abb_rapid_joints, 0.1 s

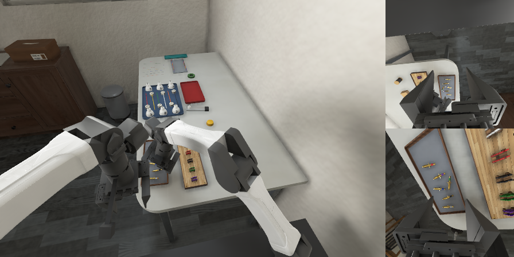R joints 37 51 60 55 82 -111, 511 19 80, 11 27 -96, -50 -82 -29, 75. L joints 39 5 90 83 91 39, 249 113 233, 3 0 -100, 1 100 0, 75. Camera 33 -16 728, 69 -14 -71, -19 -98 0
T_ROB_R: MoveAbsJ [36.9,50.8,59.9,54.8,81.7,-111.0], vmax, fine, tool0;
T_ROB_R: g_MoveTo 74.9;
T_ROB_L: MoveAbsJ [39.3,5.3,90.2,83.3,91.0,39.0], vmax, fine, tool0;
T_ROB_L: g_MoveTo 75.0;

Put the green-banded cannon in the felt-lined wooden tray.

T_ROB_R: MoveAbsJ [36.6,50.7,60.7,54.8,81.7,-111.3], vmax, fine, tool0;
